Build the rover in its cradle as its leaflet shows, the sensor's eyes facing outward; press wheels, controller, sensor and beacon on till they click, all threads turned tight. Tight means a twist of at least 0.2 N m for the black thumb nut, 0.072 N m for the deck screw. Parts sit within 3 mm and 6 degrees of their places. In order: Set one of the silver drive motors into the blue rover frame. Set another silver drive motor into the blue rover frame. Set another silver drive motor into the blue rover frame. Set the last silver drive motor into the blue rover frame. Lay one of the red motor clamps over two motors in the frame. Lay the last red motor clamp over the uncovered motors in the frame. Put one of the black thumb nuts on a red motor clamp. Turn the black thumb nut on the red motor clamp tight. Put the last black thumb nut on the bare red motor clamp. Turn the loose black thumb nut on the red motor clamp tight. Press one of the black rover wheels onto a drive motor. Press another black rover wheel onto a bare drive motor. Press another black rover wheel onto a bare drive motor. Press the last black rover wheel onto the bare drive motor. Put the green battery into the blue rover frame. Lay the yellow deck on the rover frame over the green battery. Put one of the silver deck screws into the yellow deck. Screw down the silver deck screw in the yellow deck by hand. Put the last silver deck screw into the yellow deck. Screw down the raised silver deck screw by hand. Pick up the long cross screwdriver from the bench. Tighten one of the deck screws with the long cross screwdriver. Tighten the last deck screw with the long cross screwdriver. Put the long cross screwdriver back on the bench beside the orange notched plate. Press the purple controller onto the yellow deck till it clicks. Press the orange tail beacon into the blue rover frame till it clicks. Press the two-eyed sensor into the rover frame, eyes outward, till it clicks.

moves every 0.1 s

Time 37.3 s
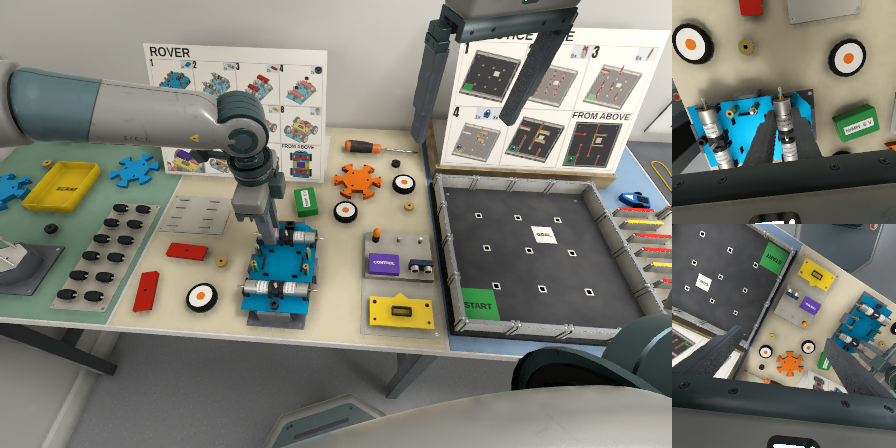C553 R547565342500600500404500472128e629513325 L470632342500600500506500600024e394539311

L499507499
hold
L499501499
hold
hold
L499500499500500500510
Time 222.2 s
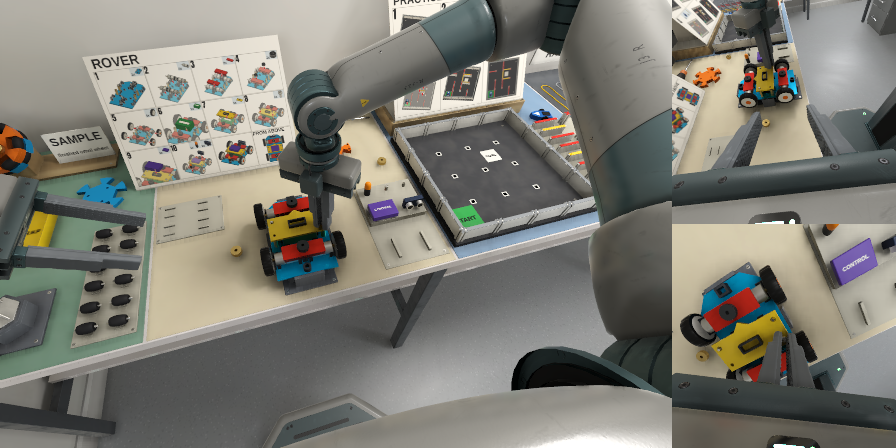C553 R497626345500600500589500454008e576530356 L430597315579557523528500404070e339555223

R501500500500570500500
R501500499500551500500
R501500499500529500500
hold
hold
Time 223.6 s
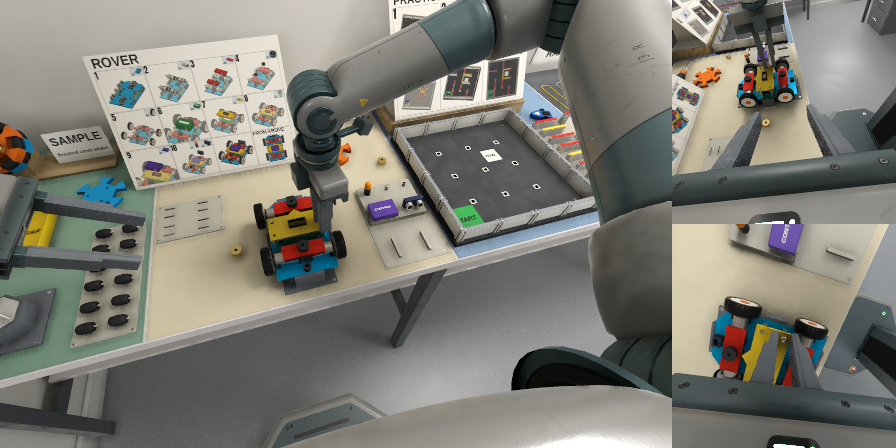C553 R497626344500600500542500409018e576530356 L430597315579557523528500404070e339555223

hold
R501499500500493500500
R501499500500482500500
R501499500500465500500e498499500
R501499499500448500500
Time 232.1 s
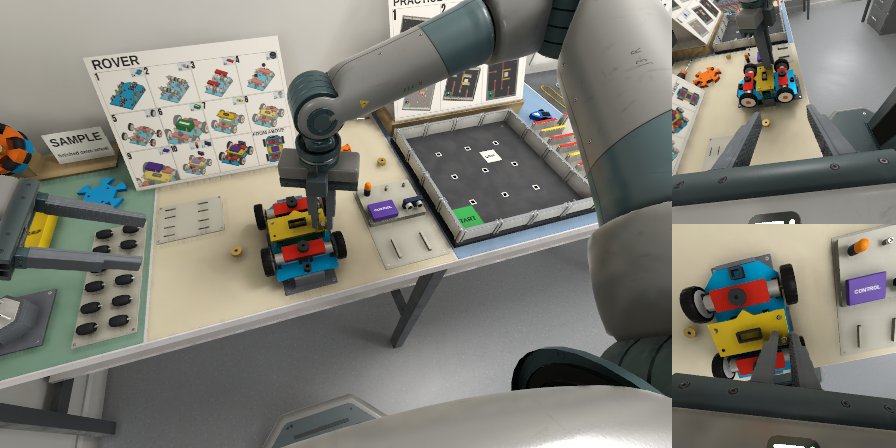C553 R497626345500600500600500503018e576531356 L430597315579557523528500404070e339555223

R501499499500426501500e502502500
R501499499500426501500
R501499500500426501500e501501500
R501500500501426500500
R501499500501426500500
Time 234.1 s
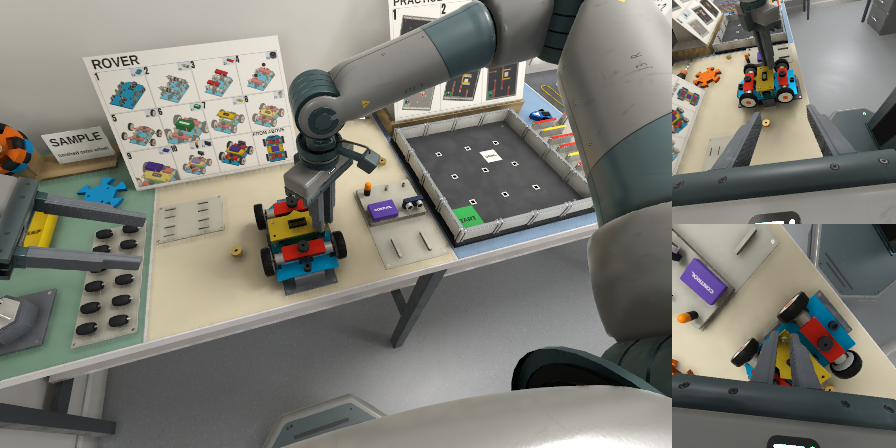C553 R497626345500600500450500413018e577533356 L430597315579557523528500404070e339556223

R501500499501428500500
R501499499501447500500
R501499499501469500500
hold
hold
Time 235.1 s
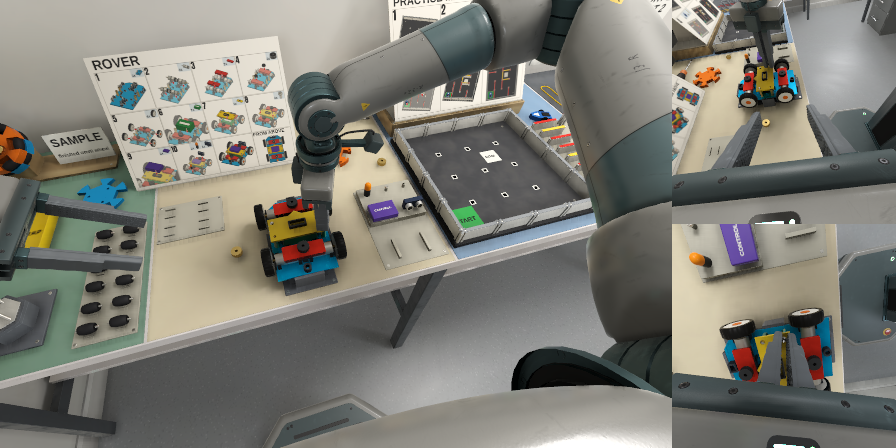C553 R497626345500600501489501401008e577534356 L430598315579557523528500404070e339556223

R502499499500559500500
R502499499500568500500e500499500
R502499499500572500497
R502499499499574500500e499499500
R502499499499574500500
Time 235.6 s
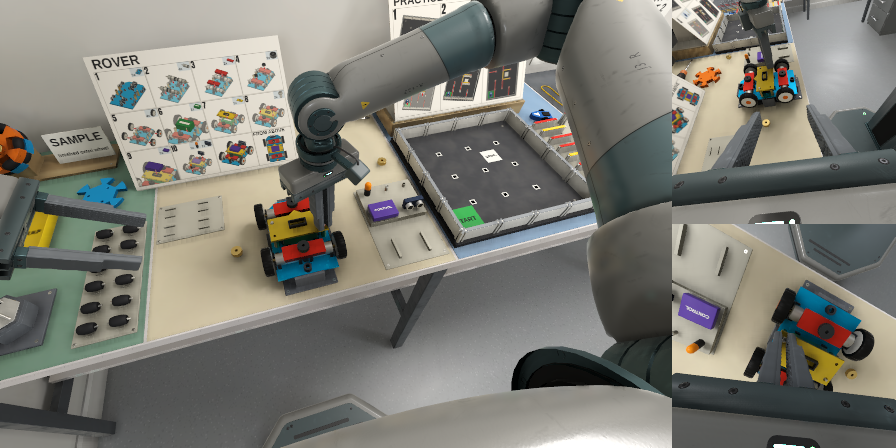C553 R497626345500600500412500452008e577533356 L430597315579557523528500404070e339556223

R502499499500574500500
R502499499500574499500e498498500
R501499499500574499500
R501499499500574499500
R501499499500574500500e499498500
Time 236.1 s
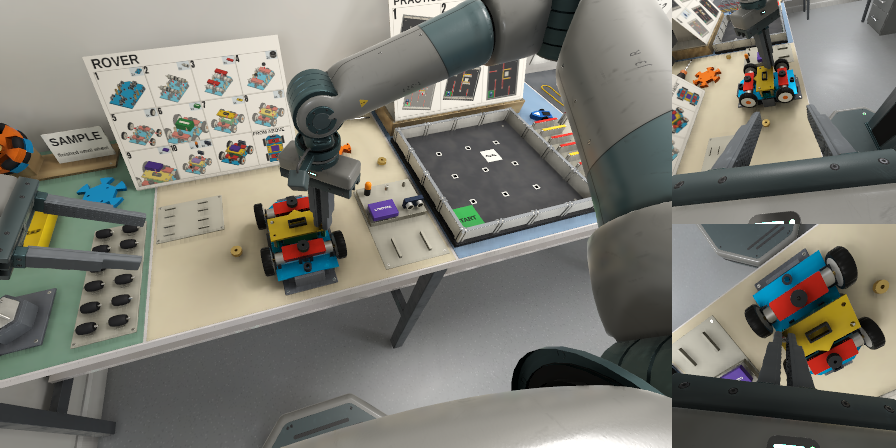C553 R497626345501600500414501551008e577532356 L430597315579557523528500404070e339555223

R501499499500574500500
R501499499500574500500
R502499499500574500500e501499500
R501499499500574500500
R501499499500574500500e499495499
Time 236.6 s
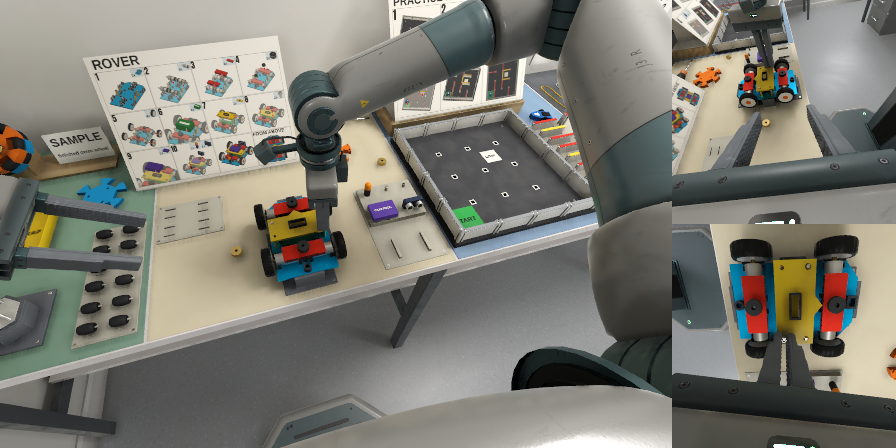C553 R497626345500600499500501600008e577532356 L430597315579557523528500404070e339556223

R501499499500574500500
R501499499499574500500
R501499499499574500500
R501499499500574500500e499498500
R501499499500574499500
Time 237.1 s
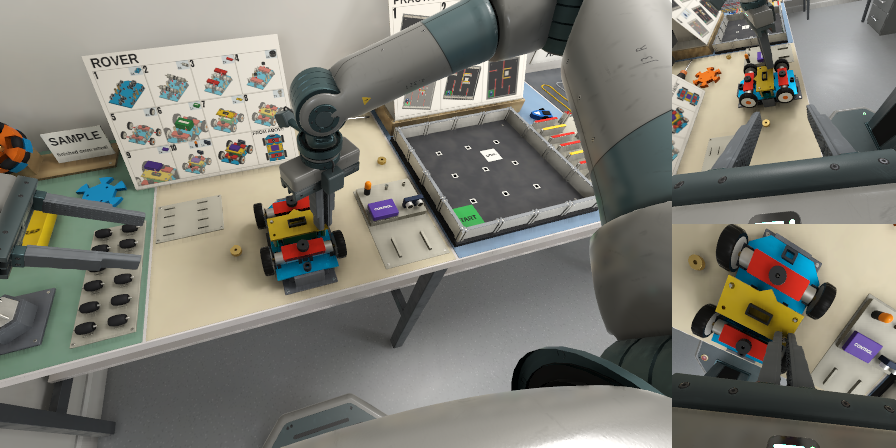C553 R497625345499600499586501550008e577530356 L430596315579557523528500404070e339555223

R501499499500574499500
R501499499500574499500e497496500
R501499499500574500500
R501498499500574500500
R501498499500574500500e498497500
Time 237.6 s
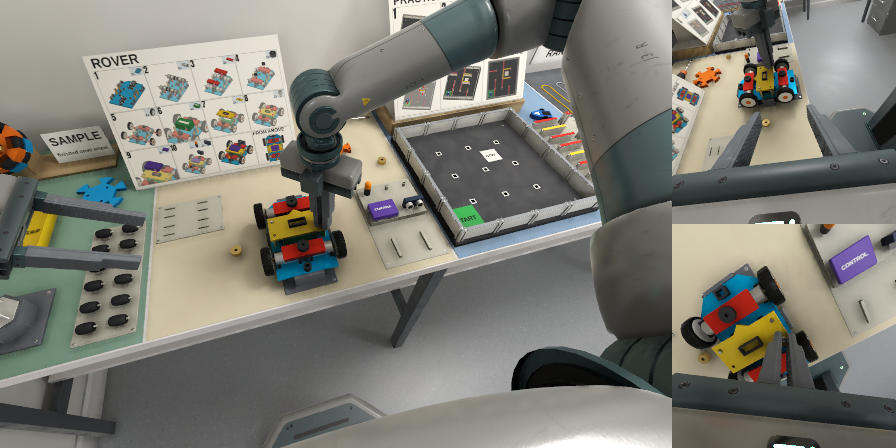C553 R497626345499600500587501451008e577529356 L430597315579557523528500404070e339555223

R501498499500573500500
R501498499500558500500
R501498499500535500500
hold
R501498499500505500500
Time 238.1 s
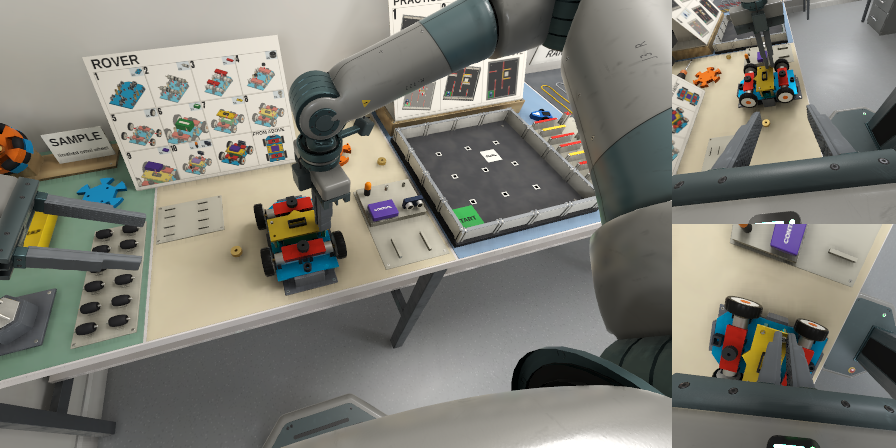C553 R497626345499600500543501410008e576529356 L430597315579557523528500404070e339556223

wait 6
R501497499
hold
hold
R501497499500500500510
hold
hold
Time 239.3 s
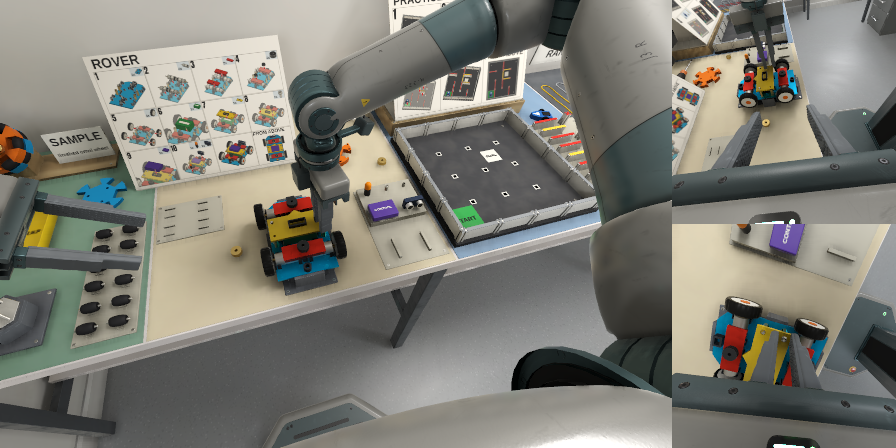C553 R497625345499600500543501409018e576528356 L430597315579557523528500404070e339555223

hold
R502500500500496500500
R502500500500486500500
R502500500500471500500e500500500
R501500499500453500500
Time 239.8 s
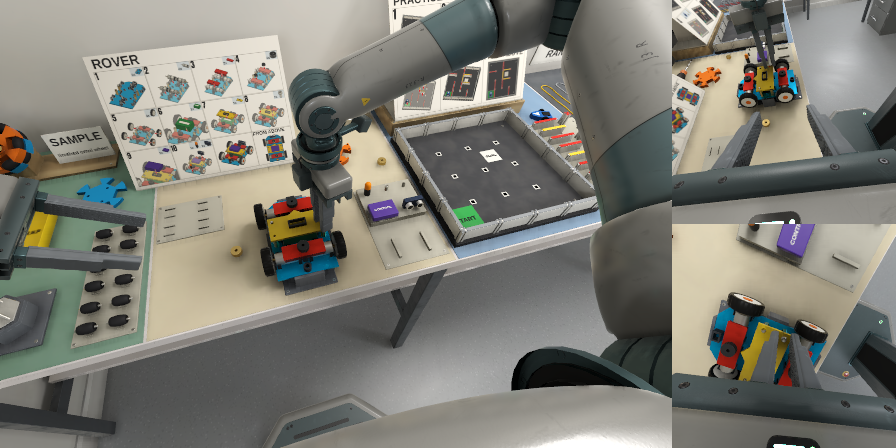C553 R497625345500600500554500416018e576528356 L430597315579557523528500404070e339556223

R501499499500439500500
R501499499500431500500e501504501
R501499499500428500500
R501499499500426500500e498501500
R501500499500426500500
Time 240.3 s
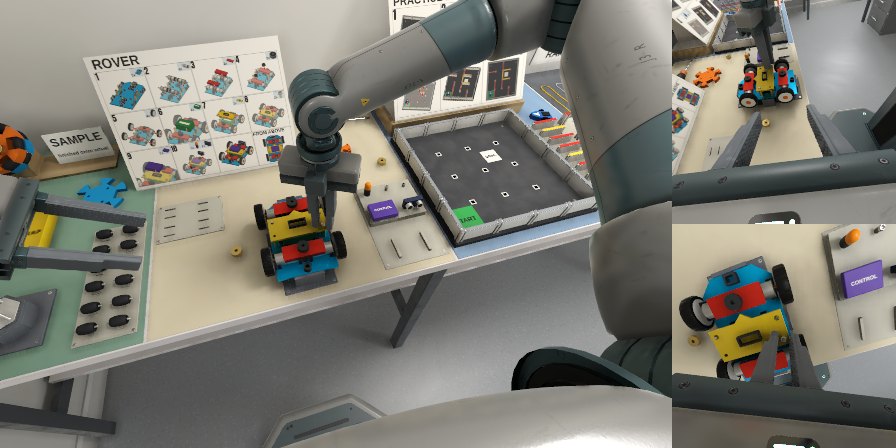C553 R497626345500600500600500492018e576530356 L430597315579557523528500404070e339556223

R501499499500426501500
R501499500500426501500e501502500
R501499500500426501500
R501499499500426500500
R501499499500426500500
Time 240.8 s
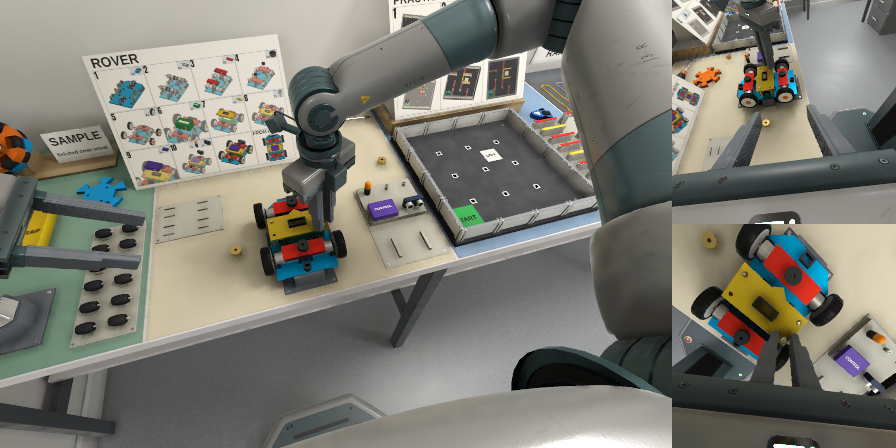C553 R497625345500600500557500582018e577530356 L430596315579557523528500404070e339555223

R501500499500426500500e500503501
R501500500500426501500
R501499500500426501500
R501499499500426501500e499501500
R501499499500426501500
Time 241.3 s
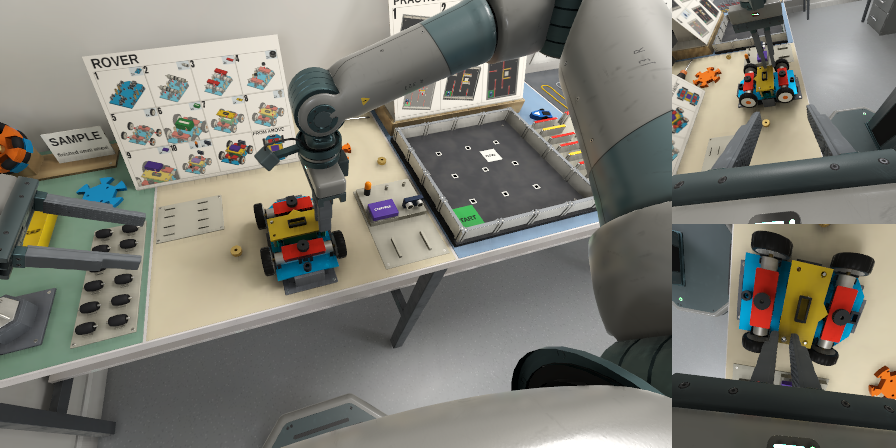C553 R497625345500600500458500591018e577531356 L430597315579557523528500404070e339555223

R501499499500426500500
R501499499500426500500e500502501
R501499499500426500500
R501499499500426501500
R501500499500426501500e500501500
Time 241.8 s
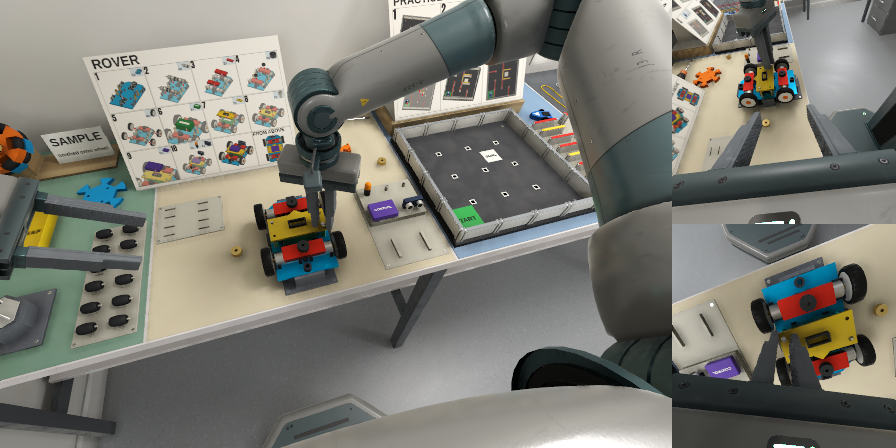C553 R497625345500600499400500510018e577532356 L430597315579557523528500404070e339556223

R502500500500426501500
R502499500500426500500
R501499499500426500500
R501499499500426500500e500503501
R501500499500426501500
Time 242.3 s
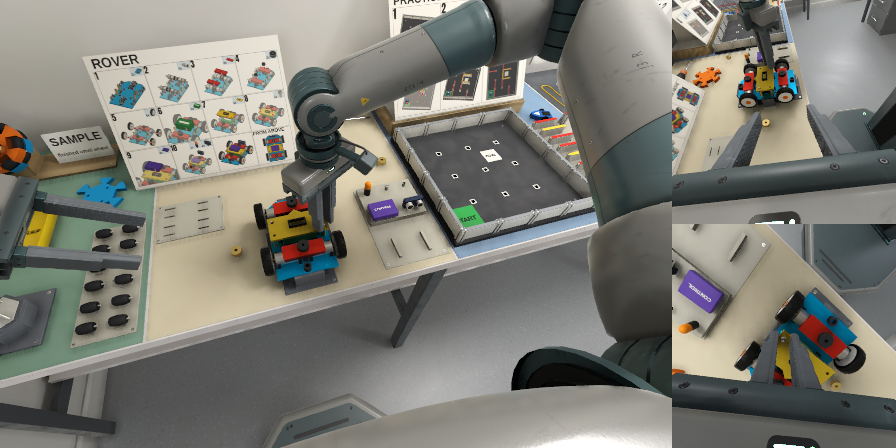C553 R497625345500600499441499419018e577533356 L430597315579557523528500404070e339555223

R501499500501428501500e500500500
R501499500501447501500
R501499500500469500500
R501499499500488500500
hold
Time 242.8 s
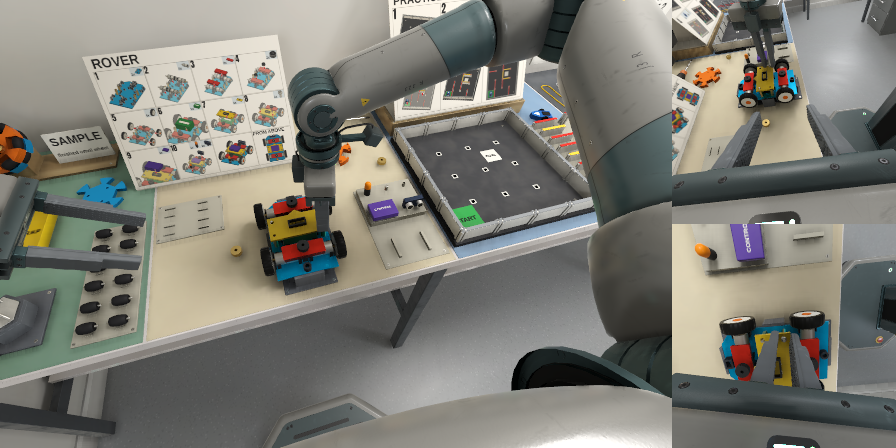C553 R497625345500600499505499400018e577533356 L430597315579557523528500404070e339555223

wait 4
R501500500
hold
hold
hold
R501500499500512500489
R501500499500526500500
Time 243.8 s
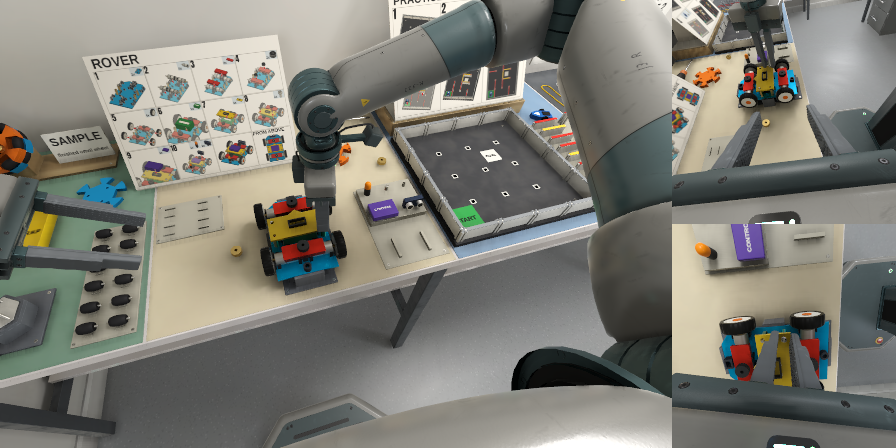C553 R497625345500600499503499400009e577533356 L430597315579557523528500404070e339555223

R501500499500545500500e499499500
R501500499500559500500
R501499499500568500500
R501499499500572500497
R501499499500573500500e500499500
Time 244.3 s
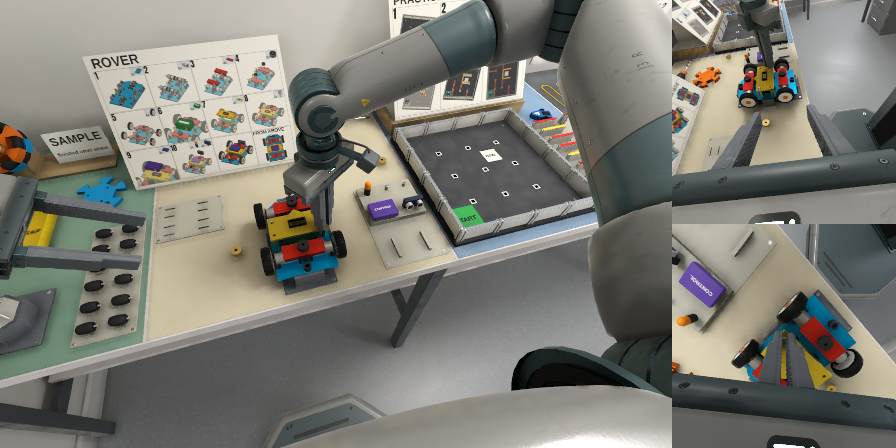C553 R497625345500600500431500427007e577533356 L430597315579557523528500404070e339555223

R501499499500574500500
R501499499500574500500
R501499499500574500500e498498500
R501499499500574500500
R501499499500574500500
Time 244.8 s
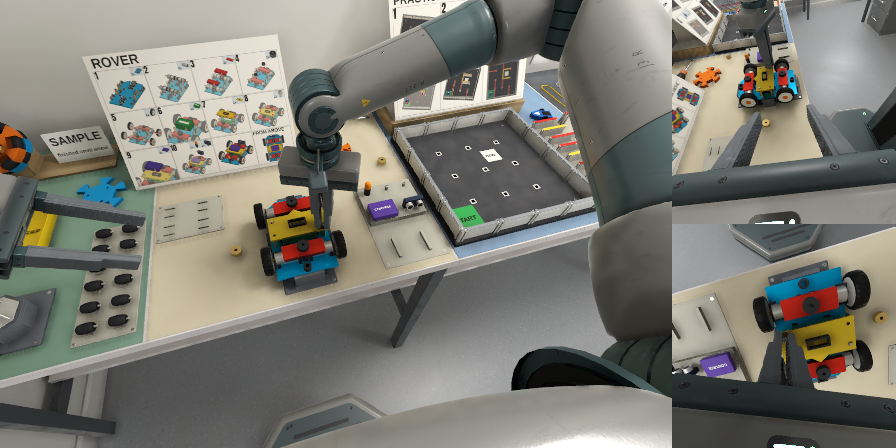C553 R497625345500600500402500522007e577532356 L430597315579557523528500404070e339555223

R501499499500574500500e498499500
R501499499500574500500
R501499499500574500500
R501499499500575500500e498499500
R501499499500575500500
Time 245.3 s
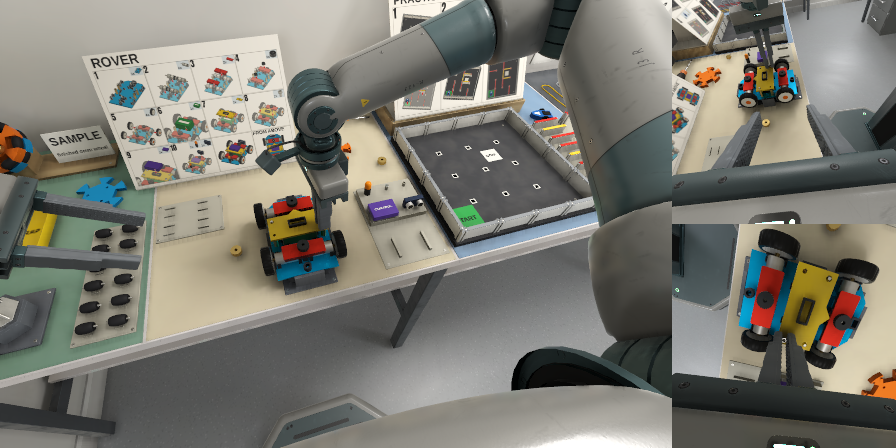C553 R497625345500600500470500595007e577531356 L430596315579557523528500404070e339555223

R501499499500574500500
R501499499500574500500
R501499499500574500500e497498500
R501499499500574500500
R501499499500574500500
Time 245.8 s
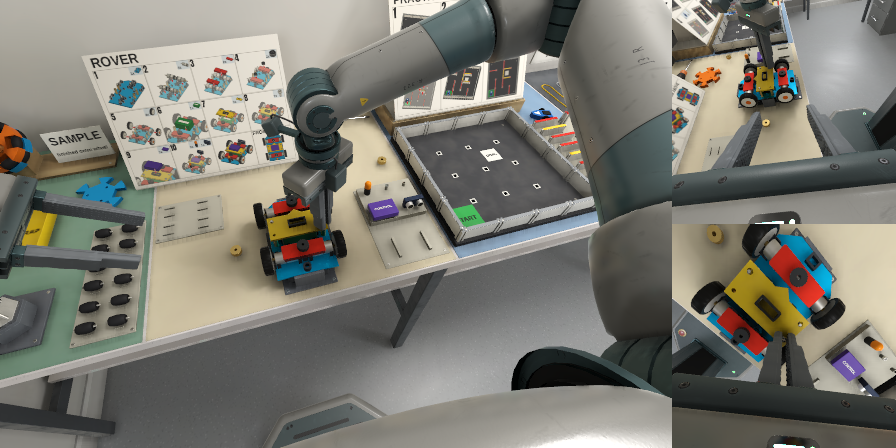C553 R497625345500600500567500574007e576530356 L430596315579557523528500404070e339555223

R501499499500574500500
R501499499500574500500e498498500
R501499499500574500500
R501499499500574500500
R501499499500575500500
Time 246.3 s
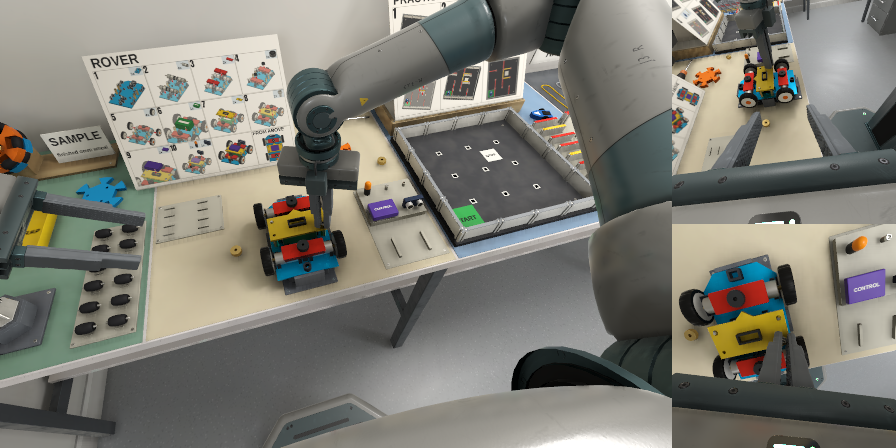C553 R497625345500600500598500479007e576530356 L430596315579557523528500404070e339555223

R501499499500575500500e498498500
R501499499500574500500
R501499499500557500500
R501499499500535500500
hold
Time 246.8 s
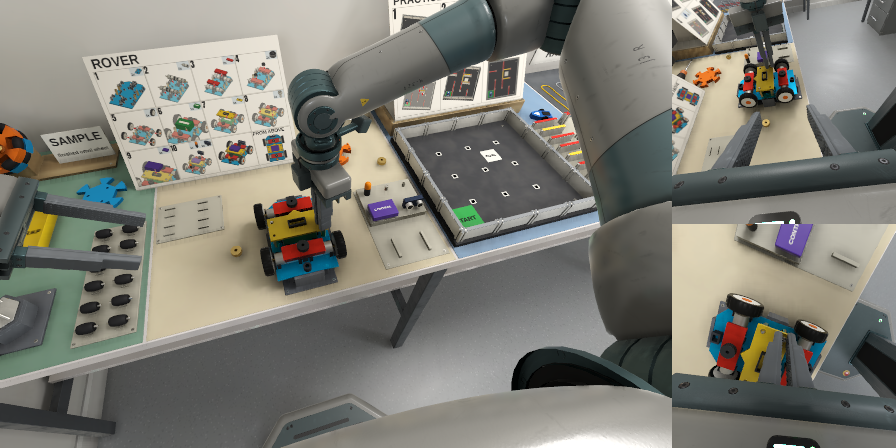C553 R497626345500600500545500411007e576530356 L430597315579557523528500404070e339555223

hold
hold
hold
R501499499500500500511
hold
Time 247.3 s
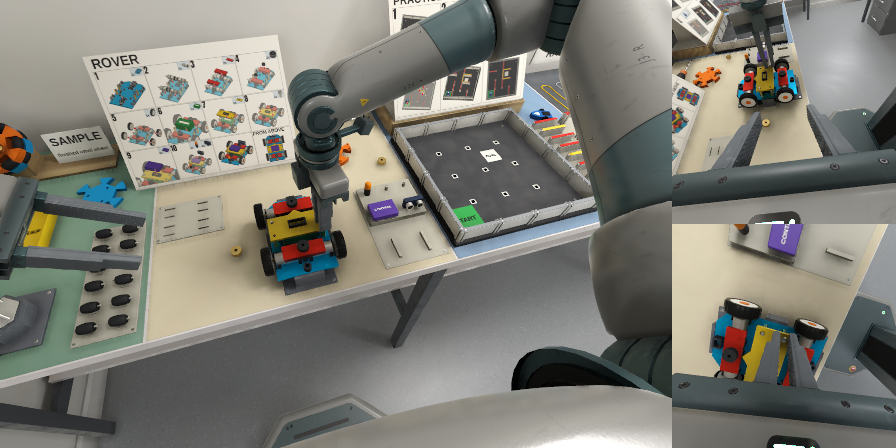C553 R497626345500600500541500409018e576530356 L430597315579557523528500404070e339555223

hold
hold
R501499500500496500500
R501499500500485500500
R501499499500471501500
R501500499500453501500e500501500
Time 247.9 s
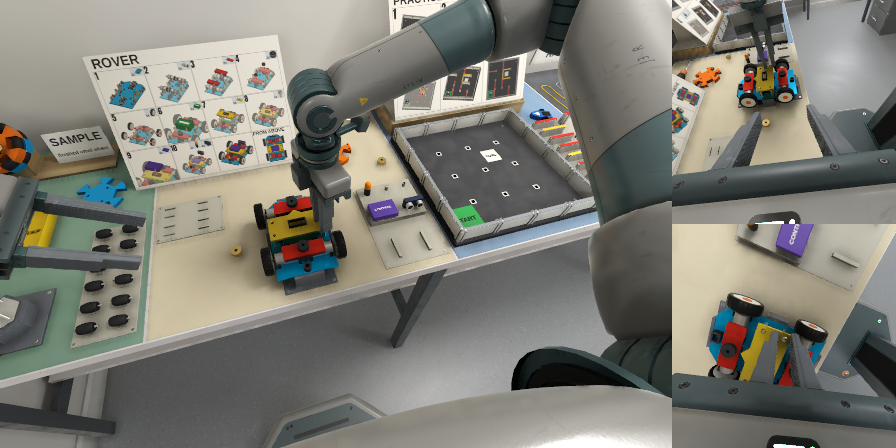C553 R497626345500600500553499415018e576530356 L430597315579557523528500404070e339555223

R502500499500439501500
R501500499500431500500
R501499499500428500500
R501500499501426500500e500503501
R501500499501426501500
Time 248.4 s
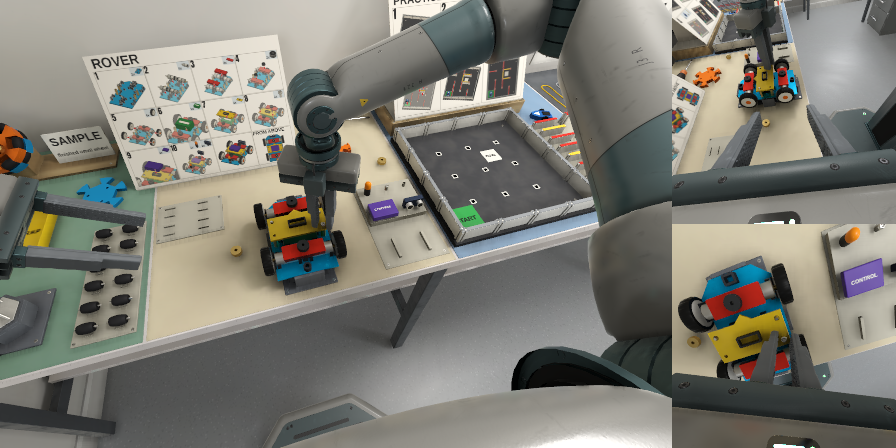C553 R497626345500600500600500491018e576531356 L430597315579557523528500404070e339555223

R501500499500426501500e500501500
R501500499500426501500
R501499500500426500500
R501499500500426500500e499500500
R501499499500426500500
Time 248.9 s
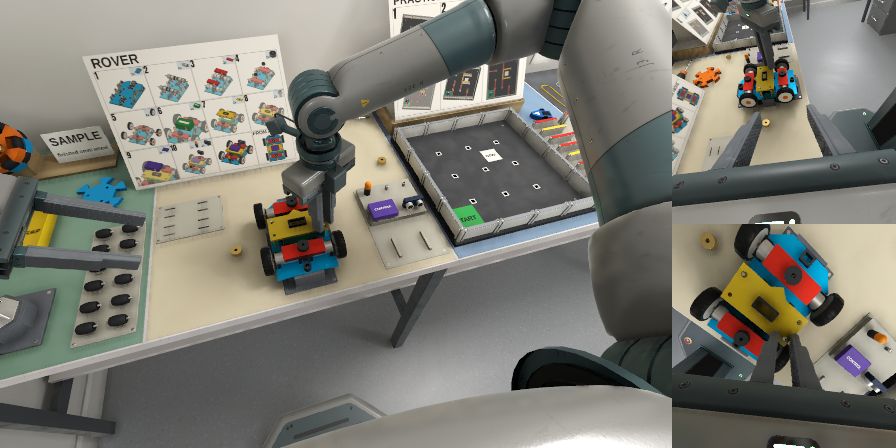C553 R497626345500600500558500582018e577531356 L430597315579557523528500404070e339555223

R501499499500426500500
R501499499500426500500e501503501
R501499499500426501500
R501500499500426501500e499500500
R501500499500426500500
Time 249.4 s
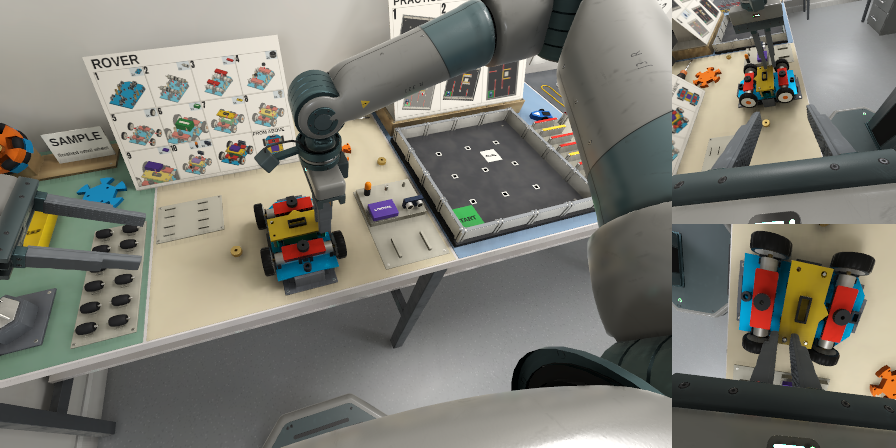C553 R497626345500600500459500591018e577532356 L430597315579557523528500404070e339555223

R501499500500426500500
R501499500500426500500
R502499500500426500500e500501500
R502500499500426500500
R501499499500426500500
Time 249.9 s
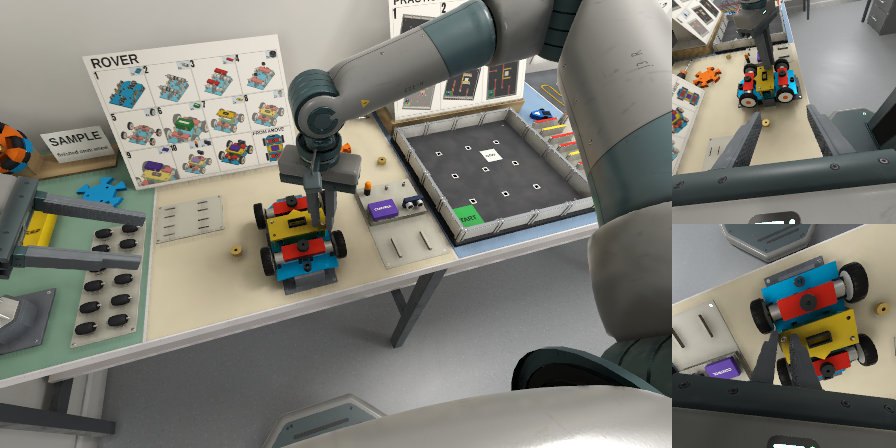C553 R497626345500600500401500511018e577532356 L430597315579557523528500404070e339555223

R501499499500426500500e498500500
R501499499500426501500
R501499500500426501500
R501499499500426500500e500502501
R501500499501426500500
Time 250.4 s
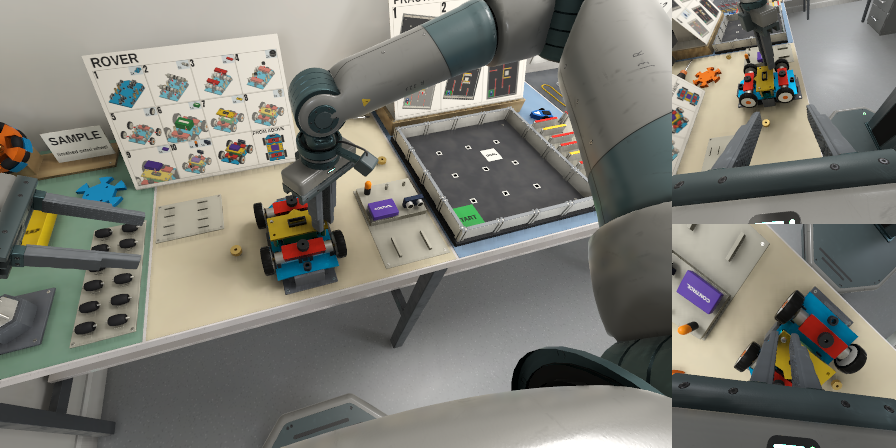C553 R497625345500600500440500420018e577533356 L430596315579557523528500404070e339555223

R501500499501428500500e499501501
R501500499500446500500
R501499500500469500500
hold
hold
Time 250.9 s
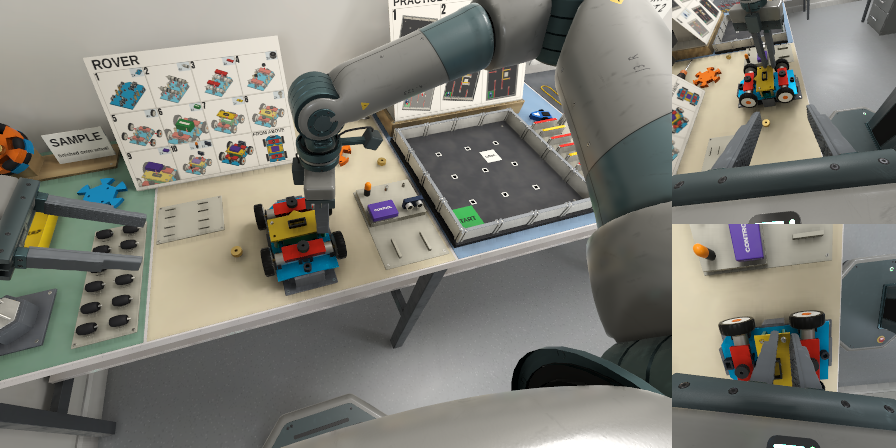C553 R497626345500600500504500400018e577534356 L430597315579557523528500404070e339556223

hold
hold
R501499499500512500488
R501499499500526500500
R501499499500545500500e499499500
